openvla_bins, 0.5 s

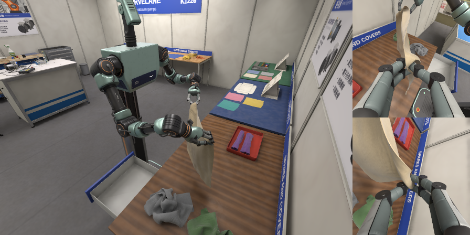R 160 118 759, 76 38 53, 64 -58 -50, 0, tips 0 -6 146, 12 4 146, -12 4 147. L 116 -87 1075, -11 88 -46, -99 -12 1, 0, tips 0 2 145, 12 -4 148, -12 -2 146. Base. Camera 1716, -2 -84 -55

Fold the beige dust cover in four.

153 144 142 133 126 130 0 128 128 128 128 128 128 128 128 128 153 144 143 138 124 121 0 128 128 128 128 128 128 128 128 128 128 128 128
